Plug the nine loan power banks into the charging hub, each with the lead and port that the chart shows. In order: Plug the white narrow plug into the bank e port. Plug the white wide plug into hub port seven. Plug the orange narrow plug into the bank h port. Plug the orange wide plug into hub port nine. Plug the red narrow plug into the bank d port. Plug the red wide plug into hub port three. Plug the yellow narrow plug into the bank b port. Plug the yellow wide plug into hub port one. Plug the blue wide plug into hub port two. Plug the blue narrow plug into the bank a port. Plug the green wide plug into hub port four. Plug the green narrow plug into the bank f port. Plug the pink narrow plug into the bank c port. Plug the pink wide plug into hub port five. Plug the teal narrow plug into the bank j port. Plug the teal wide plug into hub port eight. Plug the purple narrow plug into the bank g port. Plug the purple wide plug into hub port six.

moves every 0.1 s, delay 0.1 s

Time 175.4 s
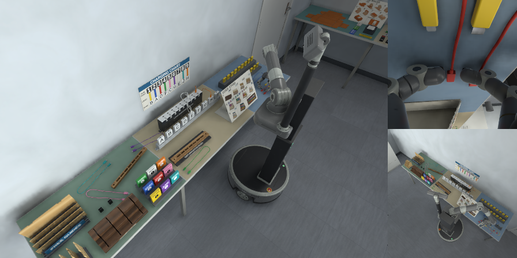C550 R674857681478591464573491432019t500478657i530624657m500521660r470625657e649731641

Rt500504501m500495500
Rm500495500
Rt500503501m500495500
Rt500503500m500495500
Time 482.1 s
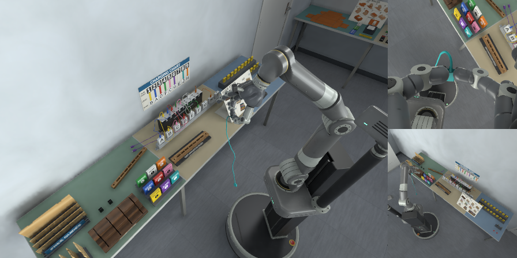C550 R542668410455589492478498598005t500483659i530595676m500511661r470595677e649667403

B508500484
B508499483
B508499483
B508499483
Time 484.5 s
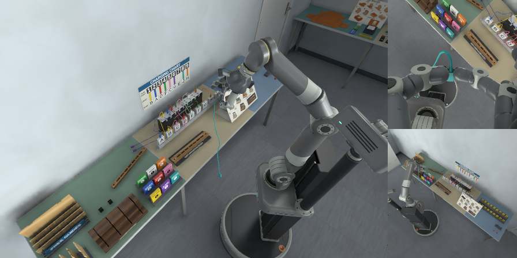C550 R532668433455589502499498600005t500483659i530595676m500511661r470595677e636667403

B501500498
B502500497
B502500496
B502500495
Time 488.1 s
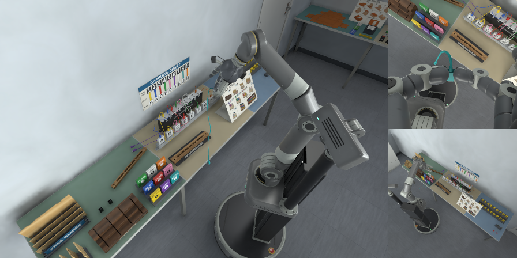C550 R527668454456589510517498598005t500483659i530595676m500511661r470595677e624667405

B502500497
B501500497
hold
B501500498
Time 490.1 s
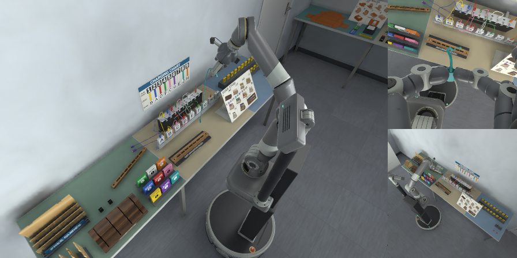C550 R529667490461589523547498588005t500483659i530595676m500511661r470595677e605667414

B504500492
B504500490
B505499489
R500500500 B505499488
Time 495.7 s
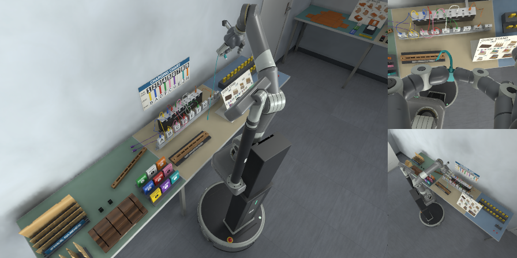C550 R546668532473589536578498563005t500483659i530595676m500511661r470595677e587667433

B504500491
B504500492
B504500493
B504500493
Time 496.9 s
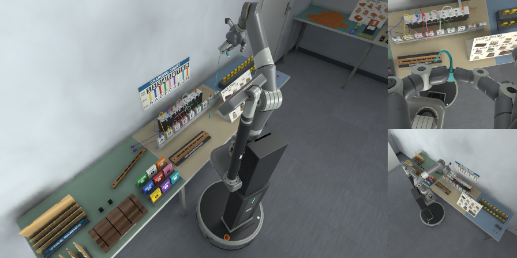C550 R550668538475589538581498558005t500483659i530595676m500511661r470595677e585667437

B501500497
B501500498
B501500498
hold
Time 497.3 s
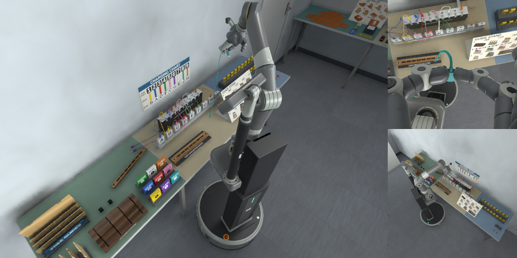C550 R551668539476589538582498557005t500483659i530595676m500511661r470595677e584667437

hold
B501500497
B504500492
B505499489
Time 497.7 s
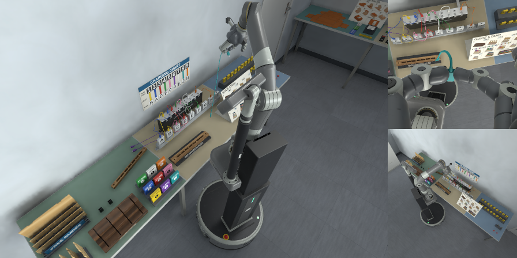C550 R551667539476589538582498557005t500483659i530595676m500511661r470595677e584667437

Rm500491495 B504500493
hold
hold
hold
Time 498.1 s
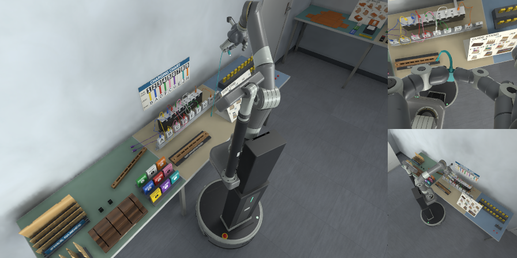C550 R552668542477589539583498555005t500483659i530595676m500511661r470595677e584667439

hold
hold
hold
hold
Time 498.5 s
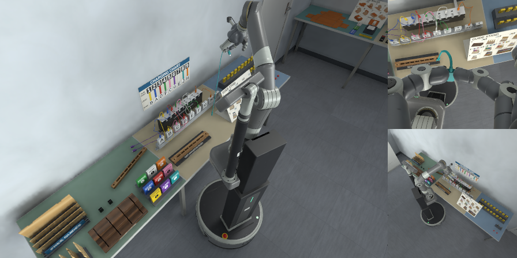C550 R552668542477589539583498555005t500483659i530595676m500511661r470595677e584667439

hold
hold
hold
hold
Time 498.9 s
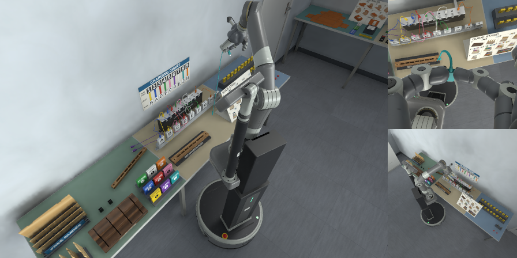C550 R552668542477589539583498555005t500483659i530595676m500511661r470595677e584667439

hold
hold
hold
hold
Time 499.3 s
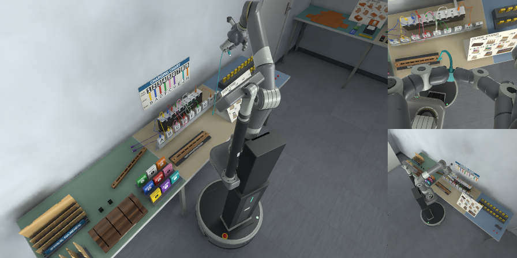C550 R552668542477589539583498555005t500483659i530595676m500511661r470595677e584667439

hold
hold
hold
hold
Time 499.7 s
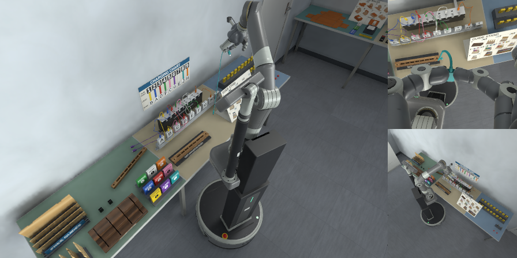C550 R552668542477589539583498555005t500483659i530595676m500511661r470595677e584667439

hold
hold
hold
hold
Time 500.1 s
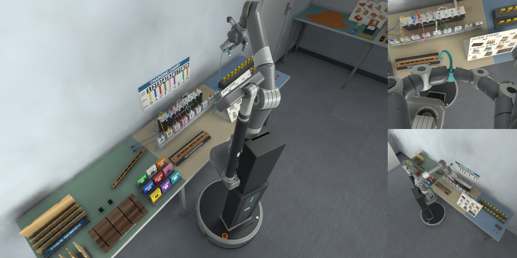C550 R552668542477589539583498555005t500483659i530595676m500511661r470595677e584667439

hold
hold
hold
hold
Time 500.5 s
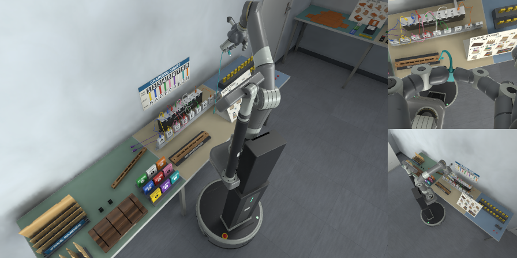C550 R552668542477589539583498555005t500483659i530595676m500511661r470595677e584667439

hold
hold
hold
hold
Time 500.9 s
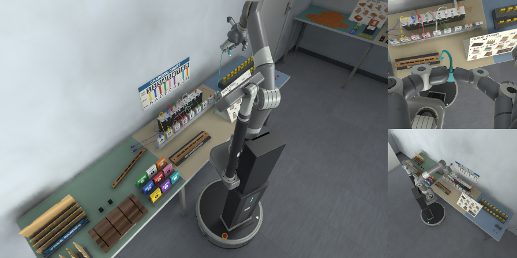C550 R552668542477589539583498555005t500483659i530595676m500511661r470595677e584667439

hold
hold
hold
hold
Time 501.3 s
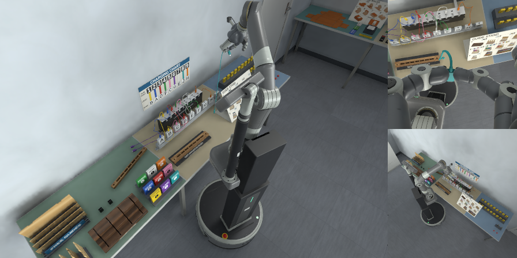C550 R552668542477589539583498555005t500483659i530595676m500511661r470595677e584667439

hold
hold
hold
hold
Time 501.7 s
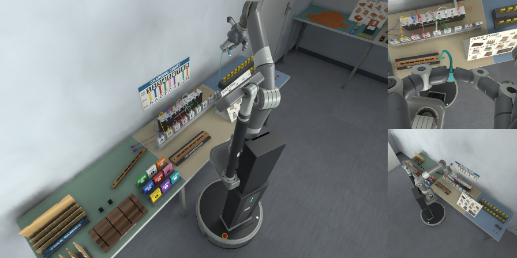C550 R552668542477589539583498555005t500483659i530595676m500511661r470595677e584667439

hold
hold
hold
hold
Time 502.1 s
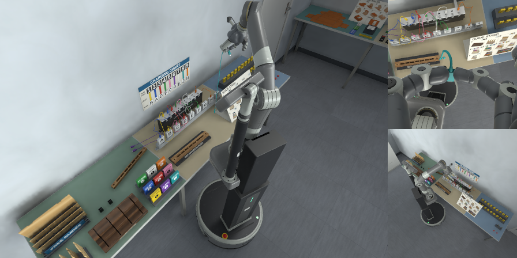C550 R552668542477589539583498555005t500483659i530595676m500511661r470595677e584667439

hold
hold
hold
hold
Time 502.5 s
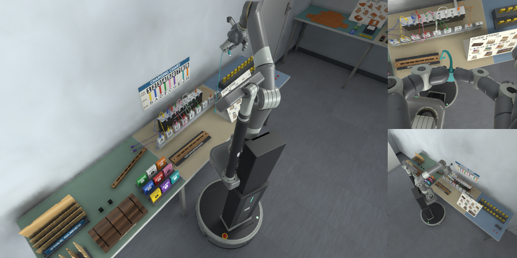C550 R552668542477589539583498555005t500483659i530595676m500511661r470595677e584667439

hold
hold
hold
R502511500498493498500
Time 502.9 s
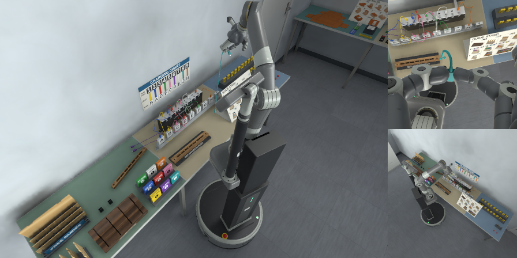C550 R552668542477589539583498555005t500483659i530595676m500511661r470595677e584667439

R503524501497487496500
R505535502496484496500t500506497m500490494
R507541502496484495500m500488493
R506543501496483495500t500508496m500487492
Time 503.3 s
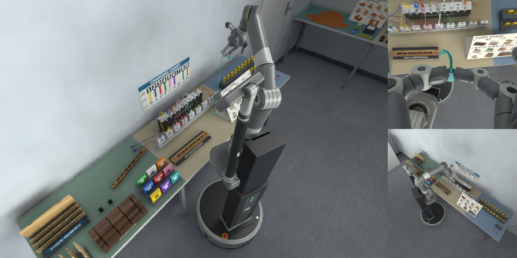C550 R554677542475592532573496568005t500483659i530595676m500511661r470595677e585667438

R506544502496484495500t500509495m500485491
R506544502496485495500t500510494m500485490
R506544501496486495500t500511493m500483490
R506543501497488496500
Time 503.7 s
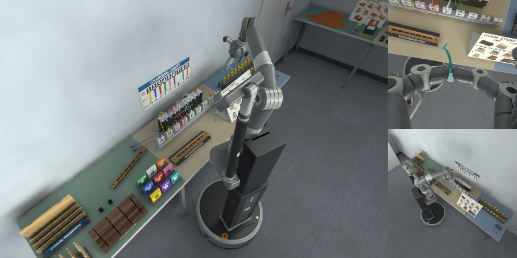C550 R556697542476595520554496584005t500483660i530595676m500511661r470595677e586667438

R506544502497490497500m500484490
R507544502498493498500
R506544504499496499500
R500544509
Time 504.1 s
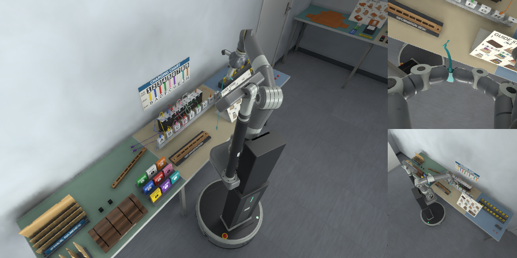C550 R559716543478597512540498592005t500482660i530595676m500510660r470595677e586667439

R494545516
R491546528500503499500
R489546539500505499500
R489541549501506499500
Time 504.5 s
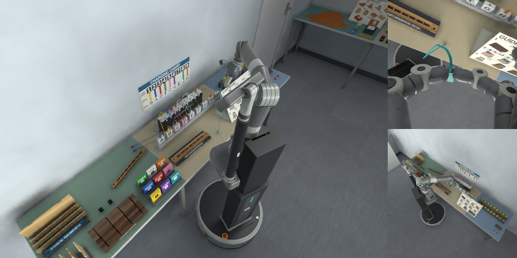C550 R557736550478597510539499592005t500482660i530595676m500510660r470595677e583666445

R489535555501507499500
R489531557501508500500
R490530558501508500500
R491528559502507499500
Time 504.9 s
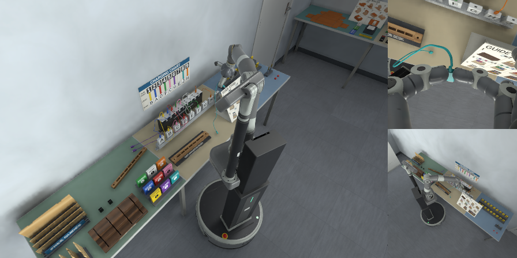C550 R553753573481598511548499588005t500482660i530595676m500510660r470595677e570667468

R493528559502507499500
R496529558501507500500
R499529558501507500500e480529552
R503529557502508500500
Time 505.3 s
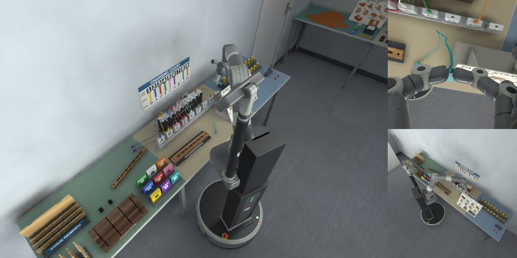C550 R550766598483598512556499583005t500482660i530595676m500510660r470595677e560677493

R504530555502507500500t500512492m500485491
R506532555502507500500
R504536554502506500500
R499541548
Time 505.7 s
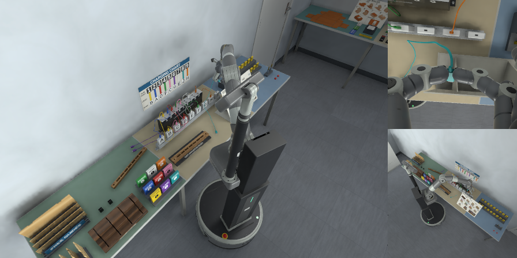C550 R552780622486598514564499577005t500483660i530595676m500510660r470595677e555693516

R495545543503501502500
R493550538504501503500
R493553532504501503500
R492552524504500503500
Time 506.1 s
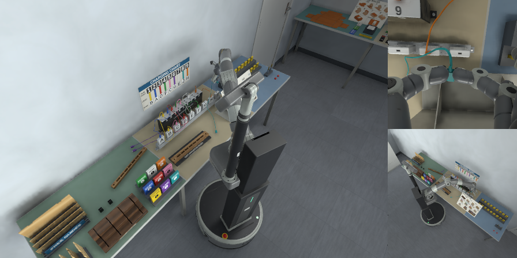C550 R551800641485598515566499575005t500483660i530595676m500510660r470595677e556714533

R494547517505500503500
R495540510505501504500
R497531506504501504500
R498517503
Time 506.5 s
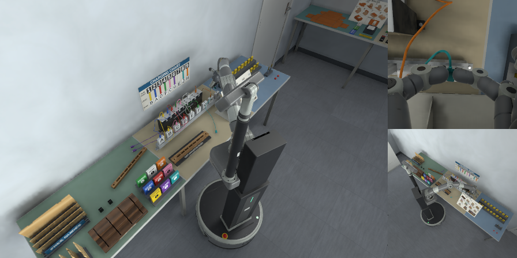C550 R548821649481596520566498575005t500483660i530595676m500510660r470595677e558728540

hold
Rt500511492i500499500m500487493r500499500
R499499500t500508494m500492496
Rt500507495m500493498
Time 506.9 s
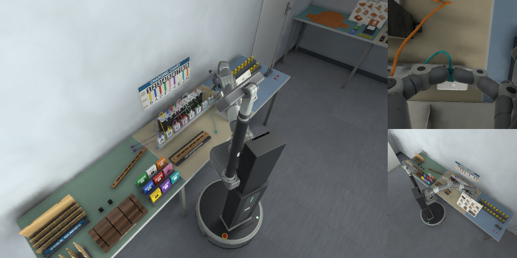C550 R548825650479595522567498574005t500483660i530595676m500511660r470595677e559729541

Rm500493497
Rm500492496
Rm500491495
hold
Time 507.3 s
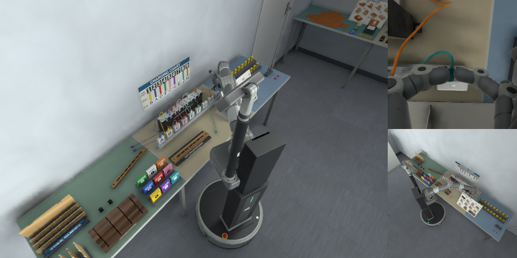C550 R548825650479595522567498574005t500484658i530594676m500512662r470594677e559729541

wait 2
R500499501501500499500
R501498503503499497500
R501500503505499496500
R501508502t500505498m500490494
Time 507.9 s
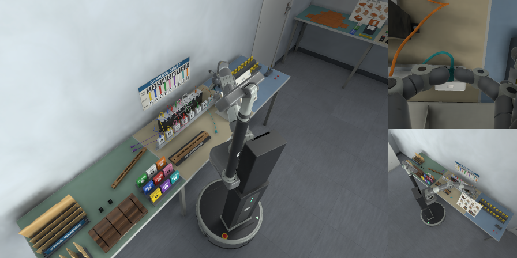C550 R548825651481595524566494575005t500484658i530594676m500512662r470594677e558728540

R500513501
R500512500
R500508499
R502505498
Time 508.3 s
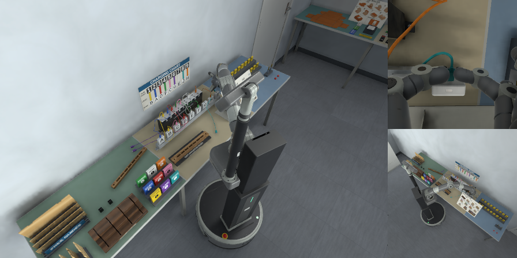C550 R548830651482595526566492575005t500484658i530594676m500512662r470594677e557729540

R504503498
hold
R502498499
R502498498
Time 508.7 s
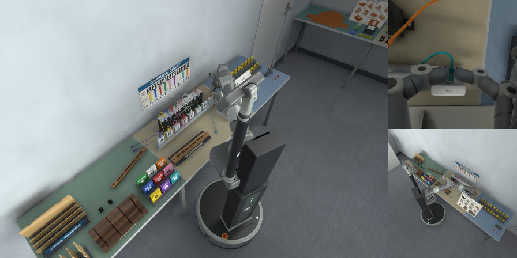C550 R549831650482595526566492575005t500484659i530594676m500512662r470594677e557729540

R502498498
R502498498
R501496499
R499494501
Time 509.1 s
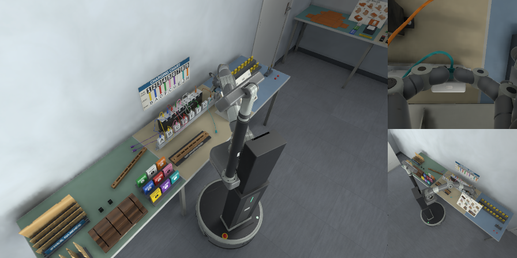C550 R550830650482595526566492575005t500484659i530594676m500512662r470594677e557727540

R499491501
R500487500
R501486499
R501492499
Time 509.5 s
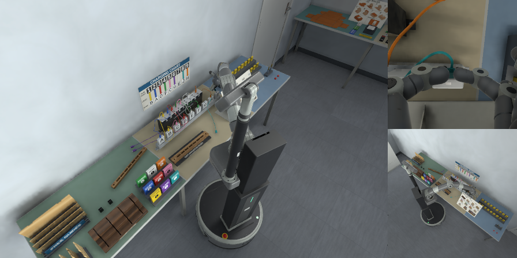C550 R550825650482595527566491575005t500483659i530594676m500512662r470594677e557726539

hold
R500500500
hold
hold
hold
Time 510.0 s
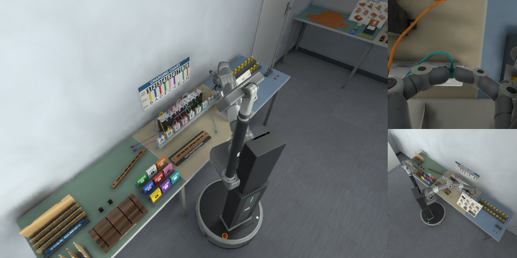C550 R550824650482595526566492575005t500483659i530594676m500512662r470594677e557724539

R504502496499503501500
R508504493498505502500
R506505495498504502500
R502505498499501501500
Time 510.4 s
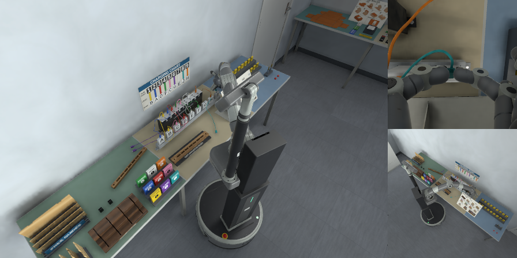C550 R552825648482595526570494572005t500483659i530594676m500512662r470594677e558723538

R500505500
R500503500
R500502500
R500502500
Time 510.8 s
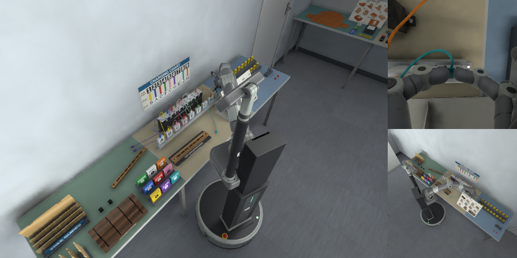C550 R552827648481595525570495572005t500483659i530594676m500512662r470594677e558724539

R500502500t500506497i500501500m500489494
Rt500507496m500488493r500501500
Rt500508496m500486492
Rt500509495m500485491
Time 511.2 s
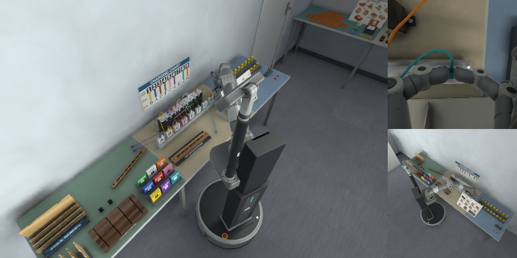C550 R552827648481595525570495572005t500484659i530595676m500512662r470595677e558725539

R500501499t500511494m500483489
R502500498m500482489
R504500497
R505499496499500499500
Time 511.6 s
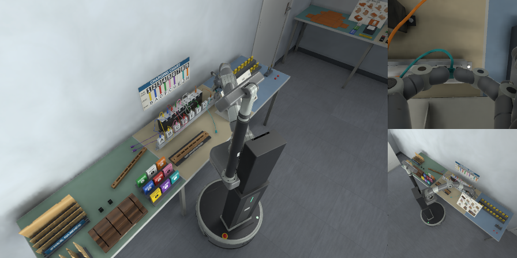C550 R552827647481595525570495572005t500484659i530595676m500512662r470595677e558724539

R505500495
R505501496499500499500
R505501496499499499500
R505502495499499498500
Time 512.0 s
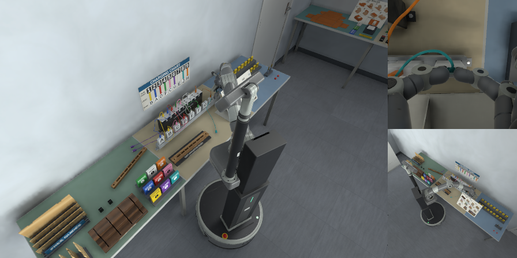C550 R554826646482595524569495572005t500484659i530595676m500512662r470595677e559723538

R505503496
R503505497
R502508499
R501510499499500500500
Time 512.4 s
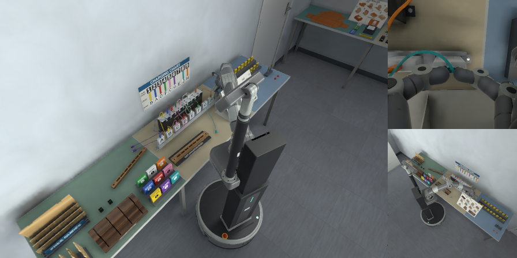C550 R555826645483596524569494572005t500484659i530595676m500512662r470595677e559722538

R501511499
R501512499
R500513499
R498513499
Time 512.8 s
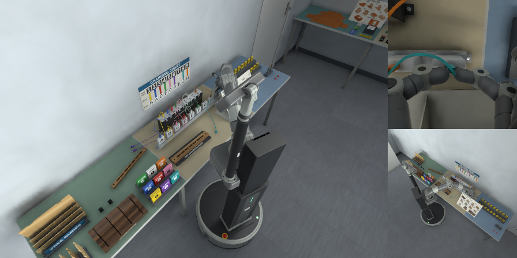C550 R556828645483596523569494572005t500484659i530595676m500512661r470595677e559722538

R499513499
hold
hold
hold
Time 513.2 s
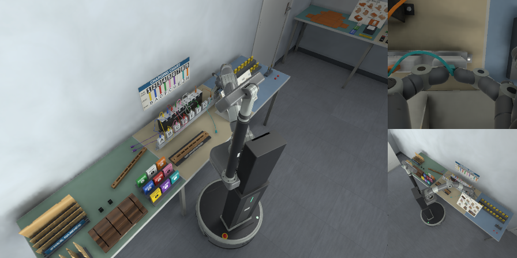C550 R556828644483596524569494572006t500483658i530595676m500512660r470595677e559723538

R500506500t500509496m500486493
R500501500t500503499m500495498
R499501500t500499500m500501500
R499500500t500498500m500502500
